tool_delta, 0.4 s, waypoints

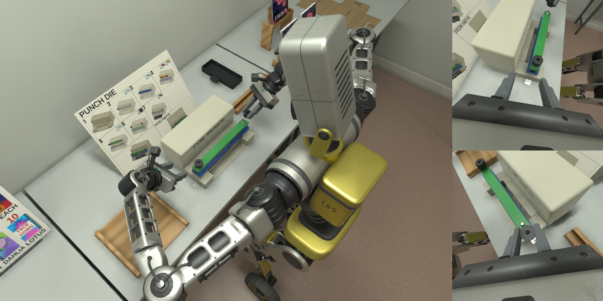R 79 912 783, -60 75 -29, -44 -1 90, 27. L -166 890 515, 42 68 60, 82 0 -57, 50. Base. Camera 1863, 0 83 55, 100 0 0

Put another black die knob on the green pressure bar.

R516490515500500500473 L500500500500500499500 B500500500
